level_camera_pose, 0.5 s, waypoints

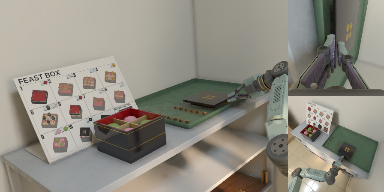R 329 406 1279, -61 48 63, -34 -88 34, 4. Base. Camera 458, -3 28 96, 100 10 0
R582602570439548563466412534004 B500500500

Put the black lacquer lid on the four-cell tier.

R580600572442555560462416539024
